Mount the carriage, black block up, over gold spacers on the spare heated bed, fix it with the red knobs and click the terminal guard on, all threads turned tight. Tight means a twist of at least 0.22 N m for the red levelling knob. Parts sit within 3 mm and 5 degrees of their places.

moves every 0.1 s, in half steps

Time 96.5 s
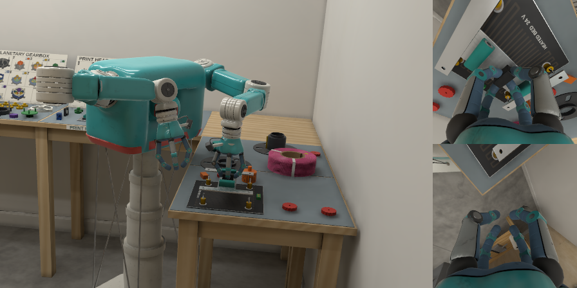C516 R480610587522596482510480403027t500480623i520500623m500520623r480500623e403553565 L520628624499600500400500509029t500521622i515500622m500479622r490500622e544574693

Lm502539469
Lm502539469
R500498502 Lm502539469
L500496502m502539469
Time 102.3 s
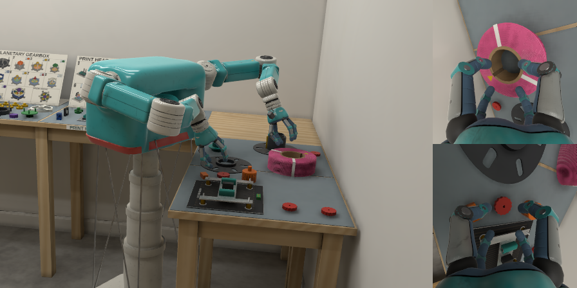C516 R511630667546588512570473434062t500462624i537500623m500538623r462500623e472575590 L580619710540588473415524453061t500537623i538500623m500463623r462500623e560560796

R498498500 L558496591504482499500
L560496591507482497500
L560496589509480497500
L560498589509480497500
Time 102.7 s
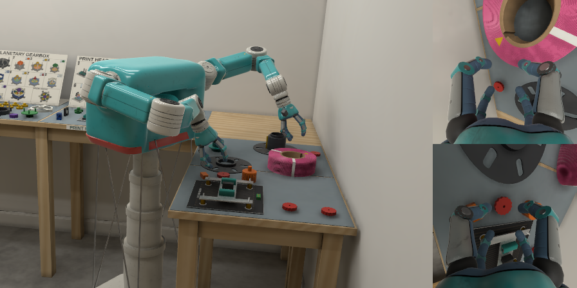C516 R511630667546588512570473434062t500462624i537500623m500538623r462500623e472575590 L593619729545588483423528442061t500537623i538500623m500463623r462500623e551553806

L560498589509482497500
L556500587509482497500
L550504577509482497500
L539514559509486497500
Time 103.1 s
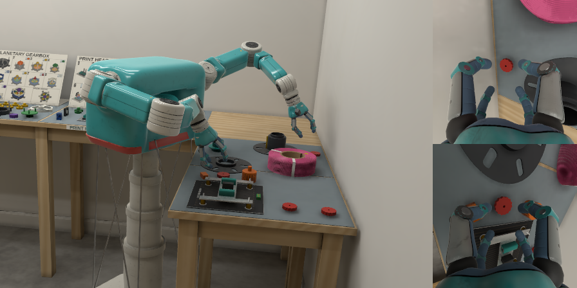C516 R511630667546588512570473434062t500462624i537500623m500538623r462500623e472575590 L606619748548588495432533434061t500537623i538500623m500463623r462500623e546549810

L524524537507492497500
L511530518
L503532507
L500528502
